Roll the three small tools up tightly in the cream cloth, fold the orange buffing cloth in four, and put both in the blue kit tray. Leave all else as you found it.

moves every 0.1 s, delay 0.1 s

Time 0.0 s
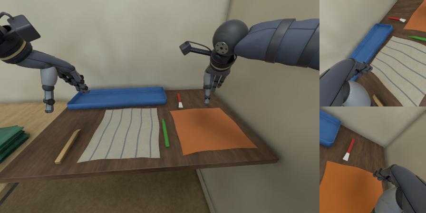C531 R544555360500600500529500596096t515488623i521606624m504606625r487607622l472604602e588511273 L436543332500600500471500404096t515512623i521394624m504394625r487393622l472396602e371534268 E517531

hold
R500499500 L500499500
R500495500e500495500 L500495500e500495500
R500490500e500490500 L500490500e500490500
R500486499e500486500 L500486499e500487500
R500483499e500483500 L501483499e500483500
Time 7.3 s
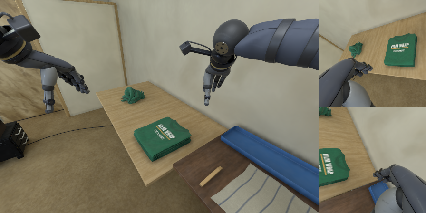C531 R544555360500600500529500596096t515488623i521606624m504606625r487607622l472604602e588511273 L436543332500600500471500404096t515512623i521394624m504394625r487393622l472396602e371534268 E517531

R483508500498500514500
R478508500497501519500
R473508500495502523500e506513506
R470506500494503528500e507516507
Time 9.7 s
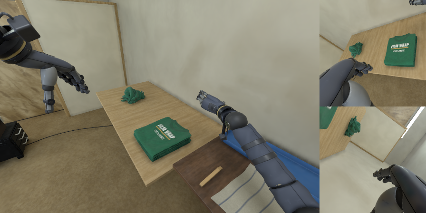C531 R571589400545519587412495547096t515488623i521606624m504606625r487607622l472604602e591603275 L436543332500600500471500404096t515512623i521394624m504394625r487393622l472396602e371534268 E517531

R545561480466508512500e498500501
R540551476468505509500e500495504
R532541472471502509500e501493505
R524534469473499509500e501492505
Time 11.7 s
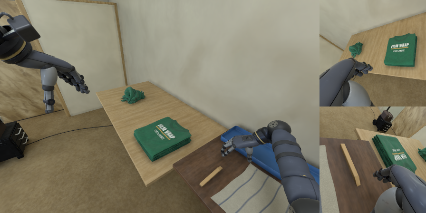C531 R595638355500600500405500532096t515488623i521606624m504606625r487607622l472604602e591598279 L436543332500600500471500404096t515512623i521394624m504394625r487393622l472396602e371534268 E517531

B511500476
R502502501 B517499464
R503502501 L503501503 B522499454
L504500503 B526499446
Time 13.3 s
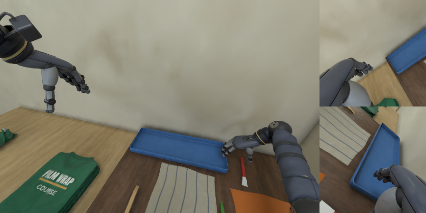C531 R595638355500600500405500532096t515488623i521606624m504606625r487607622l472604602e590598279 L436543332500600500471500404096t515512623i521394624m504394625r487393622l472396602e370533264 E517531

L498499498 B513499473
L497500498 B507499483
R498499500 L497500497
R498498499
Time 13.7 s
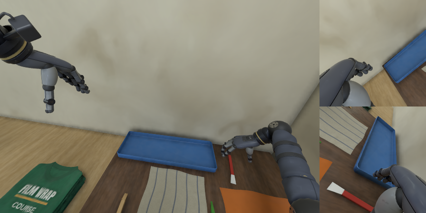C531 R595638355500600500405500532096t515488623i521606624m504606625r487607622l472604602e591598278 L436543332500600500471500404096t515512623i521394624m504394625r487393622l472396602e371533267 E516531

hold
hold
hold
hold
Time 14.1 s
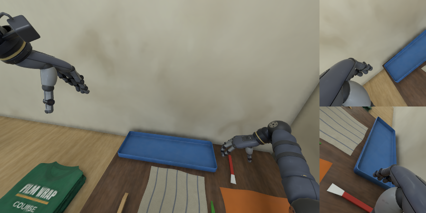C531 R595638355500600500405500532096t515488623i521606624m504606625r487607622l472604602e591598279 L436543332500600500471500404096t515512623i521394624m504394625r487393622l472396602e371534268 E517531

R500500500
hold
hold
hold
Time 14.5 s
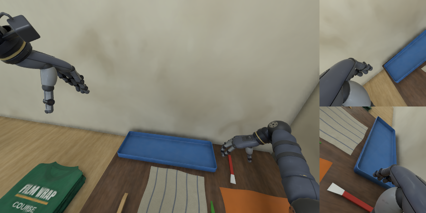C531 R595638355500600500405500532096t515488623i521606624m504606625r487607622l472604602e591598279 L436543332500600500471500404096t515512623i521394624m504394625r487393622l472396602e371534268 E517531

B500500500 E496504
E478524
E451552
E429575
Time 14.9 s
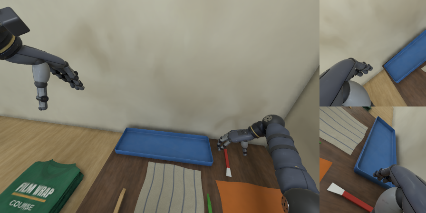C534 R588637360500600500404500527096t515488623i521606624m504606625r487607622l472604602e589596284 L431542329500600500476500403096t515512623i521394624m504394625r487393622l472396602e369533262 E514534

E425579
E442561
hold
hold
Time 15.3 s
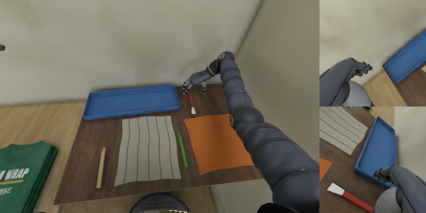C552 R546630383500600500400500498096t515488623i521606624m504606625r487607622l472604602e568590310 L404536308500600500505500400096t515512623i521394624m504394625r487393622l472396602e365526226 E497552

hold
hold
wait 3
L499501500
L497504501499502500500
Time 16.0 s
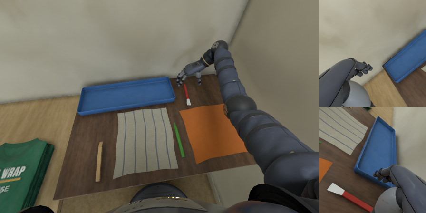C553 R542629385500600500400500495096t515488623i521606624m504606625r487607622l472604602e566589312 L402535305500600500508500400096t515512623i521394624m504394625r487393622l472396602e365526222 E495553

L492511503498504499500
L487519506498506499500
L484528509497510499500e493526506
L483537512496513499500e493531507
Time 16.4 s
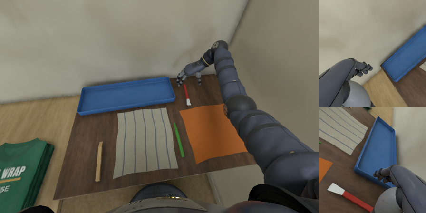C553 R542629385500600500400500495096t515488623i521606624m504606625r487607622l472604602e566589313 L399540307501600498502498400096t515512623i521394624m504394625r487393622l472396602e363531224 E495553

L484545514496516499500e493540511
L488554515496519498500
L494561517496522498500e498550518
L503567519497525499500e502551520
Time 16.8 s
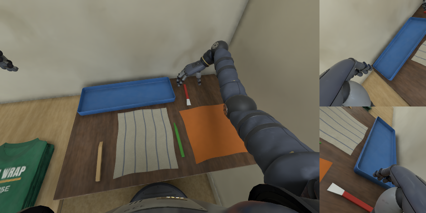C553 R542630385500600500400500495096t515488623i521606624m504606625r487607622l472604602e566589313 L392560313502600491478492403096t515512623i521394624m504394625r487393622l472396602e360549229 E495553

L513569519499527499500e507552524
L523570519500529498500e511552524
L532569518501530498500e516550527
L539564516503531499500
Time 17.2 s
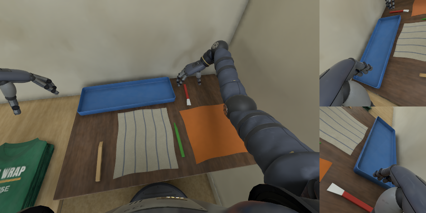C553 R542629385500600500400500495096t515488623i521606624m504606625r487607622l472604602e566589312 L397590321501599487440490420096t515512623i521394624m504394625r487393622l472396602e363572239 E495553

L545558513504530498500
L547550510505528498500
L546542507505526498500
L542533505505522498500
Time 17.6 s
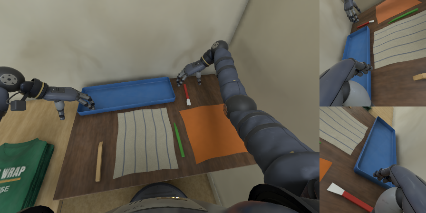C553 R542629385500600500400500495096t515488623i521606624m504606625r487607622l472604602e566589312 L416617327499600492411495455096t515512623i521394624m504394625r487393622l472396602e373590250 E495553

L535525503505518498500
L525517501504513499500
L515509500502508499500
L507503500
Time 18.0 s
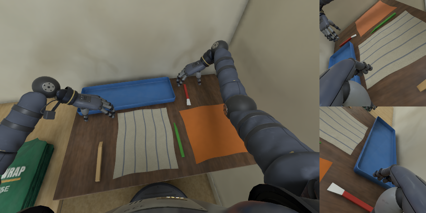C553 R542630385500600500400500495096t515488623i521606624m504606625r487607622l472604602e566589312 L432629329500600499402499482096t515512623i521394624m504394625r487393622l472396602e381599257 E495553

hold
hold
R500501500t500502501i500498501m500498500r500498500l500498501 L499501500t500498501i500502501m500502500r500503500l500502501
R500503500t500510501i500490501m500489500r500489500l500492504 L499502500t500490501i500510501m500511500r500511500l500508504
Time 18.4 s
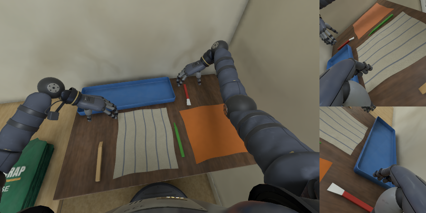C553 R542629385500600500400500495096t515488623i521606624m504606625r487607622l472604602e566589312 L434629329500600500401500484096t515512623i521394624m504394625r487393622l472396602e382600258 E495553

R500504500t500511501i500489501m500488500r500488500l500492504 L500502500t500489501i500511501m500512500r500512500l500508504
R500506500500501500500t500513500i500488500m500488500r500489500 L500502500t500487500i500512500m500512500r500512500
R500507500t500512500i500489500m500488500r500488500l501494503 L500503500t500488500i500511500m500512500r500512500l501506503
R500508500t500513500i500489500m500488500r500488500l501487503 L500503500t500487500i500511500m500512500r500512500l501513503
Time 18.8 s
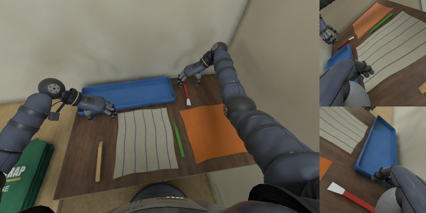C553 R542632385500600500400500496075t515502624i521591625m504592625r488593622l472596607e566590312 L434631329500600500401500484074t515498624i521409625m504408625r488408622l472404607e382600257 E495553

R500509500t500514500i500489500m500488500r500488500l500482502 L500503500t500486500i500511500m500512500r500512500l500518502
R500509500t500512500i500489500m500488500r500488500l500486501 L500503500t500488500i500511500m500512500r500512500l500514501
R500509500t500502500i500499500m500499500r500495500l500496500 L500503500t500499500i500501500m500501500r500505500l500504500
R500509500500501500500t501512498i500493499m500497499r500495500l500497500 L500503499t501488498i500507499m500503499r500505500l500503500
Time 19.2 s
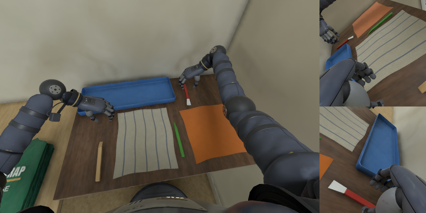C553 R542636385500600500400500496045t515518624i521577626m504577625r488577622l472578609e566590312 L434632329500600500401500484044t515482624i521423626m504423625r488424622l472423609e382600257 E495553

R500507501t500502500i500495500m500495500r500497500 L500504499t500498500i500505500m500504500r500503500
R500506501t500503500m500495500r500497500 L500503500t500497500m500505500
R500504500t500501500i500499500m500500501l500499500 L500503500t500499500i500501500m500501500l500501500
R500504500t501515497i500493498m500498499 L500503500t501485497i500507498m500503499
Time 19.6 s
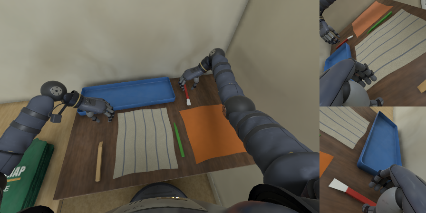C553 R542639385500600500400500497037t515521624i521573626m504573625r488574622l472575609e565590312 L434633329500600500401500484037t515479624i521427626m504426625r488427622l472425609e382601257 E495553

R500504500t500499500i500499500m500499500 L500503500t500501500i500501500m500500501
R500504500i500501501 L500502500t499504501i500499501m500501501
R500505500 L500502499
R500507500 L500502500
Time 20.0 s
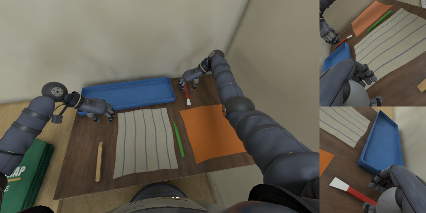C553 R542641385500600500400500497034t516523624i521571626m504573625r488573622l472575609e565590312 L434635329500600500401500484034t515477624i521429626m504427626r488427622l472425609e382601257 E495553

R499509500 L500502500t500501500
R499510500 L500502500
R500509500 L500502500
R500508500 L500502500
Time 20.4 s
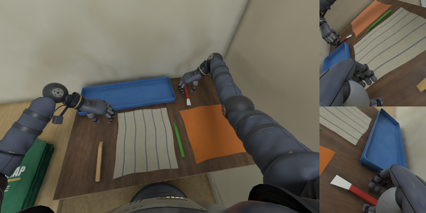C553 R542645385500600500400500497036t515521624i521572626m504573625r488573622l472575609e565590312 L433636329500600500401500484036t515478624i521428626m504427626r488427622l472425609e382601256 E495553

R500508500
R500507500 L500501500
R500505500 L500502500
R500503500
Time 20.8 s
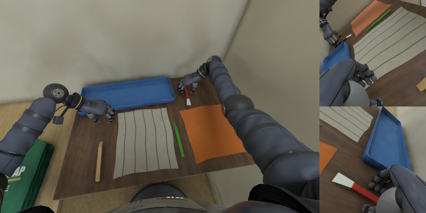C553 R542648385500600500400500497036t515521624i521572626m504573625r488573622l472575609e564589313 L434637329500600500401500484036t515478624i521428626m504427626r488427622l472425609e383602256 E495553

hold
hold
Ri500501499
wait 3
R500500499t500502500m500499500
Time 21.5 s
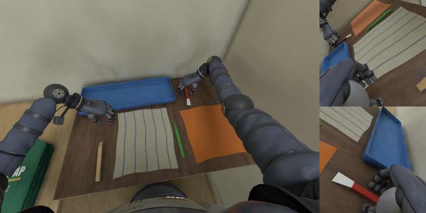C553 R542648385500600500400500497036t515521624i521573625m504573625r488573622l472575609e564588313 L434637329500600500401500484036t515478624i521428626m504427626r488427622l472425609e383602256 E495553

Rt500507499i500497500m500498499r500495500l500495500
R500499500t501512498i500495500m500497499
Rt501513497i500494499m500496499r500495500l500495500
Rt500509498i500494499m500496500r500496500l500497500
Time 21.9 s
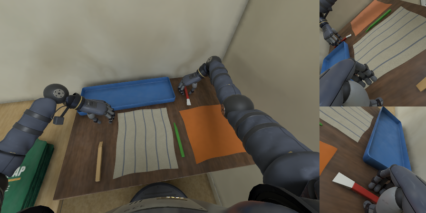C553 R542648385500600500400500497025t516530623i521569625m504570624r488569622l472571609e564589313 L433637329500600500401500484036t515478624i521428626m504427626r488427622l472425609e383602256 E495553

Rt500506499i500495499m500496500r500497500l500497500
Rt499495503i500499501m500497501r500495500l500495500
Rt499492503m500497501r500495500l500495500
R500498500t499491502i500505501m500496500r500494500l500494500
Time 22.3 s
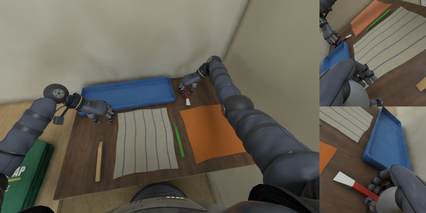C553 R541648385500600500400500497017t516533623i521565625m504566625r488564622l472566609e564589313 L434637329500600500401500484036t515478624i521428626m504427626r488427622l472425609e383602256 E495553

R500490499m500495500r500494500l500494500
R501481497m500495500r500494500l501494500
R501480496m500496500r500494500l501494500
Rm500495500r500494500l500494500
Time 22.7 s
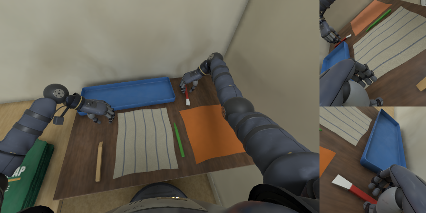C553 R542643385500600500400500497024t515526624i521569625m504560625r488556622l472558609e565591312 L434637329500600500401500484036t515478624i521428626m504427626r488427622l472425609e383602256 E495553

Rm500495500
Rm500495500
Rm500495500
Rt500503500m500500499r500506500l500505500
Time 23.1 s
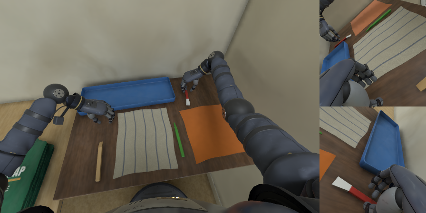C553 R542641384500600500400500497021t515526624i521569625m504554625r488551622l472553609e565592311 L434637329500600500401500484036t515478624i521428626m504427626r488427622l472425609e383602256 E495553

Rt501509498i500496499m500499499r500505500
Rt500506500i500496500m500498500r500498500l501499500
Rt500505501
Ri500497501
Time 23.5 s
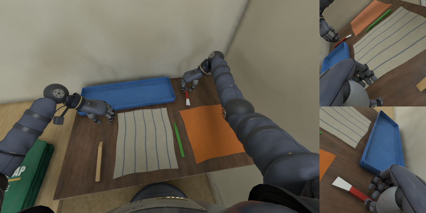C553 R542641384500600500400500497011t515533624i521566625m504552625r487554622l472556610e565592311 L434637329500600500401500484036t515478624i521428626m504427626r488427622l472425609e383602256 E495553

Rt500504500i500496500
Rt500506500i500495500l500499500
Rt500506500i500495500
Rt500503500i500496500m500502500r500502500l500501500
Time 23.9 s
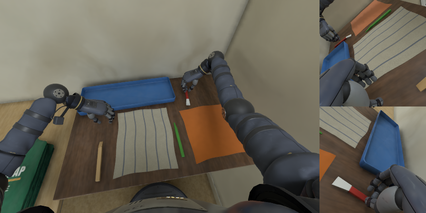C553 R542641384500600500400500497005t515536624i521562625m504551625r488551622l473553609e565592311 L434637329500600500401500484036t515478624i521428626m504427626r488427622l472425609e383602256 E495553

Rt500489500i500505500m500511500r500512500l500513500
R500501500500501500500t500482500i500513500m500516500r500517500l499520500
Rl500514500
R501501501500501500500m500512501r500509500l501509500
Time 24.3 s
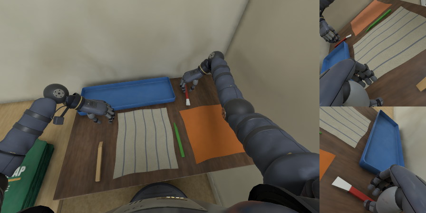C553 R542642384500600500400500498024t515527625i521568625m504563625r488564622l472568610e565592311 L434637329500600500401500484036t515478624i521428626m504427626r488427622l472425609e383602256 E495553

R501502501r500507500l500505500
R500502501500501500500m500505500
R500501501
R500501501500501500500
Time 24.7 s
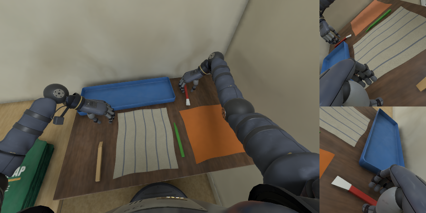C553 R542642385500600500400500499036t515522625i521572625m504572626r488573622l472575610e565592311 L434637329500600500401500484036t515478624i521428626m504427626r488427622l472425609e383602256 E495553

R500504501
R500509500
R500512500
R500512500
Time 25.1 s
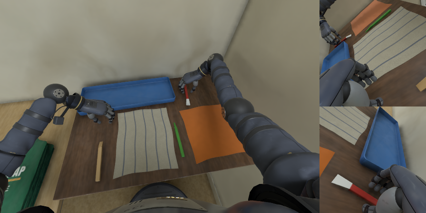C553 R542645385500600500400500500036t515521625i521572625m504573625r488573622l472575610e565592311 L434637329500600500401500484036t515478624i521428626m504427626r488427622l472425609e383602256 E495553

R500508500
hold
hold
Rt500507500i500495500m500495500r500494500l500496500
hold
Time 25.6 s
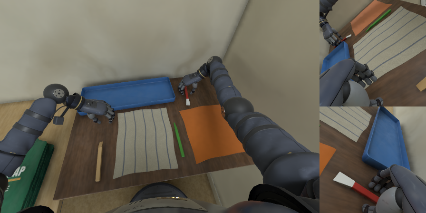C553 R542648385500600500400500500036t515521625i521572625m504573625r488573622l472575610e565591312 L434637329500600500401500484036t515478624i521428626m504427626r488427622l472425609e383602256 E495553

Rt500506500i500494500m500495500r500494500l500496500
Rt500505500i500494500m500495500r500494500l501495500
Rt500505500i500494500m500495500r500494500l501494500
Rt500505500i500494500m500495500r500494500l500494499
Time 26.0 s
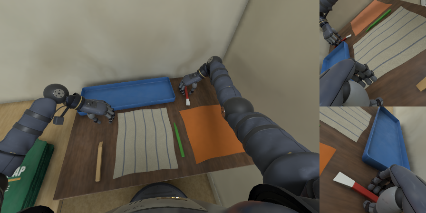C553 R542648385500600500400500500024t515528625i521566626m504567625r488566622l472570610e565591312 L434637329500600500401500484036t515478624i521428626m504427626r488427622l472425609e383602256 E495553

Rt500505500i500494500m500495500r500494500l500494499
Rt500505500i500494500m500495500r500494500l500494500
Rt500500499i500499500m500495500r500499499
Ri500500499m500495500l500495500
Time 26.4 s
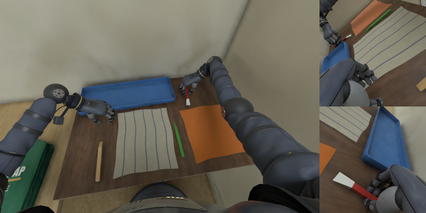C553 R542648385500600500400500500012t515532625i521559626m504560626r487559623l472562609e565591312 L434637329500600500401500484036t515478624i521428626m504427626r488427622l472425609e383602256 E495553

Rt500507498i500495498m500499499r500498499l500494500
Rt500514497i500492498r500499500
Rt501519495i499490498m500498498
Rt501519494i499490497m500496498r500498499
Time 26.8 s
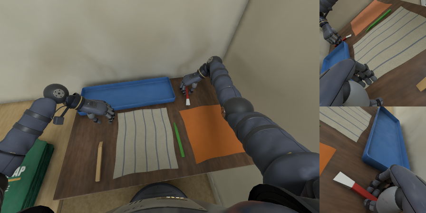C553 R542648385500600500400500500012t516532625i521558625m504558626r487558621l472556609e565591312 L434637329500600500401500484036t515478624i521428626m504427626r488427622l472425609e383602256 E495553

Rt501517494i499489496
Rt501517495
hold
hold
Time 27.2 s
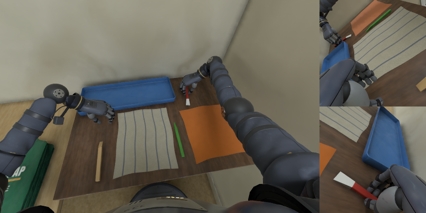C553 R542648385500600500400500500010t515534625i521558626m504559625r487558621l472554609e565591312 L434637329500600500401500484036t515478624i521428626m504427626r488427622l472425609e383602256 E495553

hold
R500490499
R501479497
R501474496
